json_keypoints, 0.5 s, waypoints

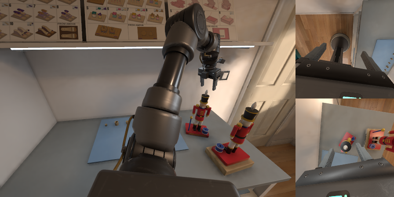R -260 -779 376, -25 -18 -95, -59 81 0, 68. L 457 -24 504, 0 0 -100, 0 -100 0, 110. Base. Head -85 28. Camera 58 -91 636, 8 -88 -47, -100 -9 0
{"right": {"points": [-230.2, -757.8, 489.9, -234.0, -814.9, 375.6, -286.1, -743.8, 375.8]}, "left": {"points": [456.7, -23.9, 623.8, 456.6, -88.8, 503.7, 456.5, 41.2, 503.8]}, "base": [0.0, 0.0, 0.000], "head": [-1.484, 0.485]}

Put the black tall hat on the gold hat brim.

{"right": {"points": [-167.4, -725.6, 570.4, -170.9, -782.6, 456.0, -223.0, -711.4, 456.2]}, "left": {"points": [456.7, -23.8, 623.8, 456.7, -88.8, 503.7, 456.6, 41.2, 503.8]}}
